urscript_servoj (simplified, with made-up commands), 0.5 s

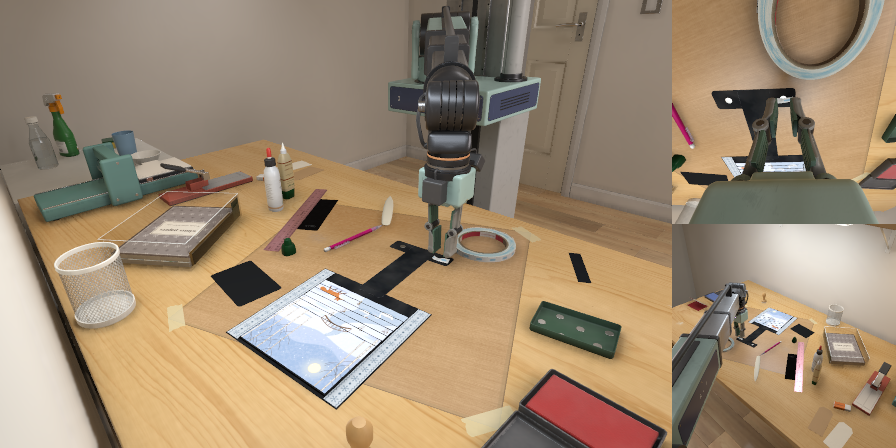R joints -38 85 129 153 0 -85 29, 632 454 31, 0 0 -100, -15 99 0, 16. Torso joints 582. Camera 1151 822 382, -56 -70 -44, -76 64 -5
servoj([-0.6621, 1.4859, 0.129, 0.153, 0.0023, -1.4884, 0.5135])
rq_move(213)
set_torso([0.582])

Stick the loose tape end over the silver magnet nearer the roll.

servoj([-0.6612, 1.4712, 0.130, 0.154, 0.0033, -1.4740, 0.5139])
